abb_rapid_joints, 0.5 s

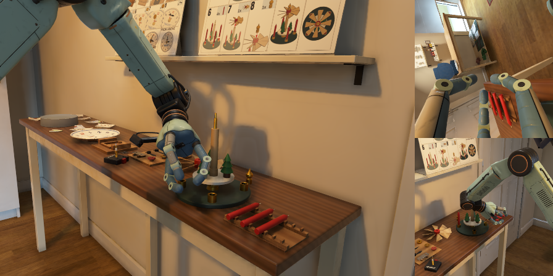R joints -2 23 102 -45 86 0, 363 -160 91, -44 -72 -54, 71 9 -70, 29, tips 0 -23 147, 20 11 146, -19 11 146. Torso joints 124. Base. Camera -22 -582 305, 71 67 -22, 69 -72 4
MoveAbsJ [-2.3,23.2,101.9,-44.7,86.0,-0.4], vmax, fine, tool0;
g_MoveTo 29.0;
Set_thumb [0.0,-22.5,146.5];
Set_index [19.6,10.9,146.3];
Set_middle [-19.4,11.4,146.3];
Set_torso [124.4];
Set_base [0.0,0.0,0.0];

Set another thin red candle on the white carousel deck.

MoveAbsJ [6.5,22.2,95.4,-33.4,84.7,14.5], vmax, fine, tool0;
g_MoveTo 29.1;
Set_thumb [0.0,-22.4,146.0];
Set_index [19.7,10.9,146.2];
Set_middle [-19.6,11.3,146.3];
Set_base [-0.1,0.1,0.0];
